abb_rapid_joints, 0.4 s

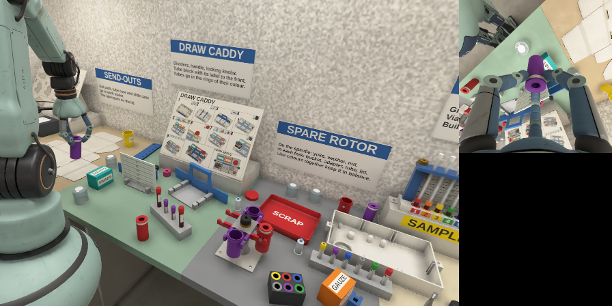R joints -42 0 127 -5 48 20, 257 225 1079, 1 0 -100, 91 41 1, 29, tips 0 -22 146, 20 11 146, -20 11 146. Torso joints 311. Base. Camera -225 -604 1474, 81 39 -44, 47 -88 8
MoveAbsJ [-41.8,0.2,127.4,-4.7,48.3,20.3], vmax, fine, tool0;
g_MoveTo 28.6;
Set_thumb [0.0,-21.7,146.1];
Set_index [19.7,11.3,146.3];
Set_middle [-19.5,11.3,145.7];
Set_torso [311.3];
Set_base [0.0,0.0,0.0];

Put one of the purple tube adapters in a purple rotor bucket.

g_MoveTo 14.1;
Set_thumb [0.0,-11.4,141.8];
Set_index [6.6,2.4,139.4];
Set_middle [-7.6,4.8,140.0];
Set_base [-0.1,-48.1,0.0];
